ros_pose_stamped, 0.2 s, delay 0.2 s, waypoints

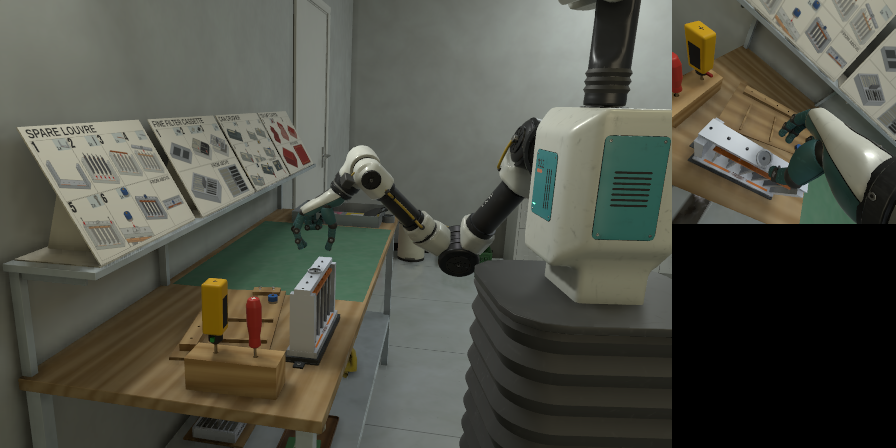R 463 -345 244, 1 1 -100, 98 -17 1, 47, tips 15 15 124, 23 79 126, 6 75 124, -9 40 66, -21 39 59. Base. Camera 401 840 580, 1 -97 -23, -100 -2 2
pose: {position: {x: 0.4626, y: -0.3448, z: 0.2441}, orientation: {x: -0.766, y: -0.643, z: -0.008, w: 0.000}}
gripper: {position: 0.0473}
thumb: {thumb_x: 0.0146, thumb_y: 0.0148, thumb_z: 0.1244}
index: {index_x: 0.0232, index_y: 0.0793, index_z: 0.1259}
middle: {middle_x: 0.0060, middle_y: 0.0749, middle_z: 0.1244}
ring: {ring_x: -0.0095, ring_y: 0.0400, ring_z: 0.0657}
little: {little_x: -0.0210, little_y: 0.0393, little_z: 0.0593}
base: {forward: 0.0000, left: 0.0000, turn_left: 0.000}

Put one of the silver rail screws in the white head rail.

pose: {position: {x: 0.4626, y: -0.3448, z: 0.2439}, orientation: {x: -0.769, y: -0.640, z: -0.004, w: -0.001}}
gripper: {position: 0.0624}
thumb: {thumb_x: 0.0156, thumb_y: -0.0092, thumb_z: 0.1234}
index: {index_x: 0.0182, index_y: 0.1023, index_z: 0.1249}
middle: {middle_x: 0.0060, middle_y: 0.0429, middle_z: 0.0844}
ring: {ring_x: -0.0095, ring_y: 0.0401, ring_z: 0.0659}
little: {little_x: -0.0206, little_y: 0.0390, little_z: 0.0588}
base: {forward: 0.0006, left: 0.0005, turn_left: -0.001}
